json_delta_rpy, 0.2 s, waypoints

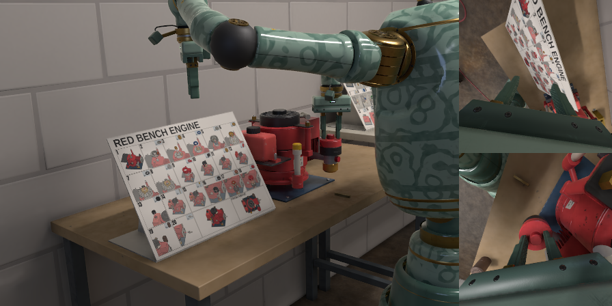R 406 -96 920, 1 2 -100, 73 68 2, 32. L 470 403 1112, 0 0 -100, 79 -61 0, 64. Base. Camera -471 1239 1263, 68 -69 -24, -72 -69 -5

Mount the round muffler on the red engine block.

{"right": {"position": {"x": 0.0, "y": 0.0, "z": 6.0}, "rotation": {"roll": -0.4, "pitch": -0.1, "yaw": 0.0}}, "left": {"position": {"x": -0.5, "y": 0.2, "z": 0.3}, "rotation": {"roll": -0.1, "pitch": 0.4, "yaw": 0.5}}, "base": {"forward": -0.1, "left": 0.0, "turn_left": 0.0}}
